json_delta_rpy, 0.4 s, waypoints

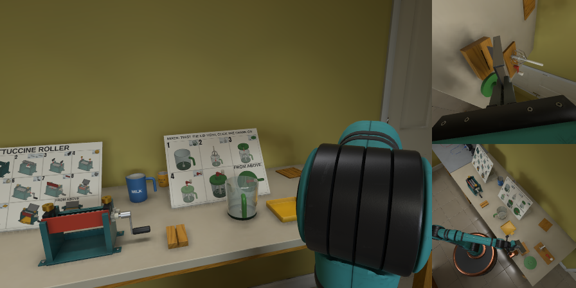R 326 -460 151, 45 -65 -61, 64 -24 73, 2. Base. Camera -170 430 472, 84 -49 -23, -51 -86 -3

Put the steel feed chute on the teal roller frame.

{"arm": {"position": {"x": 53.3, "y": 105.9, "z": 119.8}, "rotation": {"roll": -2.0, "pitch": 9.4, "yaw": 18.6}, "grip": 0.00}}
